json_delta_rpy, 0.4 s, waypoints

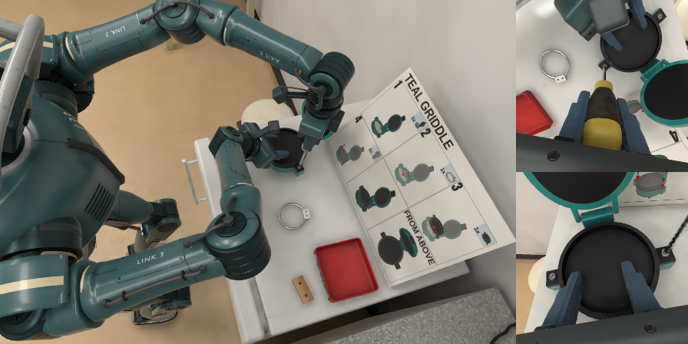R 524 91 909, 69 22 -69, 31 -95 0, 46. L 568 19 1051, 0 0 -100, 62 78 0, 29. Base. Camera 328 -354 1743, 14 41 -90, 97 -23 4

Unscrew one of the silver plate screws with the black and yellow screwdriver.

{"right": {"position": {"x": -0.8, "y": -1.3, "z": -9.8}, "rotation": {"roll": -0.3, "pitch": 1.2, "yaw": 0.0}}, "left": {"position": {"x": -8.6, "y": -0.2, "z": -0.4}, "rotation": {"roll": 0.2, "pitch": -0.1, "yaw": -54.8}, "grip": 0.00}, "base": {"forward": 0.3, "left": 0.4, "turn_left": 0.0}}
